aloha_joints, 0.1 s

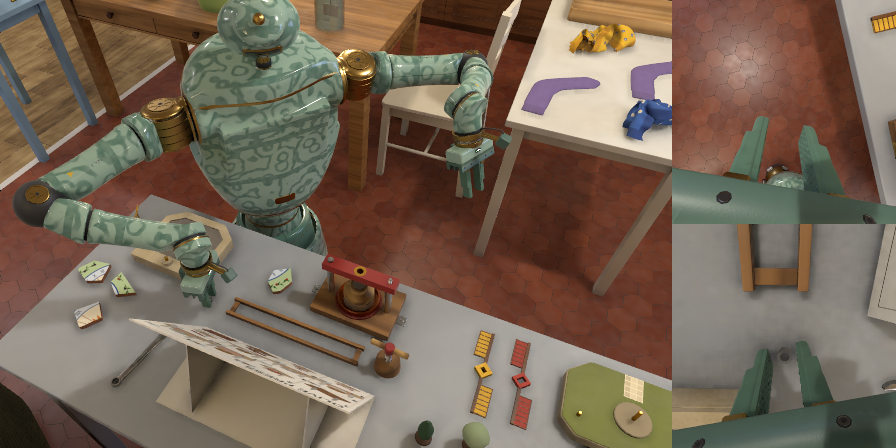R joints 108 68 -124 135 93 -81 40, 357 -283 15, 0 -1 -100, 81 -59 0, 23. L joints 85 78 -59 126 114 -112 94, 473 373 202, 34 8 -94, 21 -98 0, 30. Torso joints 227. Base. Camera 1106 -293 1008, -61 29 -73, 44 90 -1
[1.483, 1.364, -1.032, 2.191, 1.991, -1.963, 1.637, 0.27, 1.889, 1.180, -2.170, 2.351, 1.617, -1.411, 0.696, 0.21, 0.227, 0.000, 0.000, 0.000]

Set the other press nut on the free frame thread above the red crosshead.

[1.483, 1.364, -1.032, 2.191, 1.990, -1.962, 1.637, 0.27, 1.883, 1.182, -2.171, 2.351, 1.607, -1.406, 0.694, 0.21, 0.227, 0.000, 0.000, 0.000]
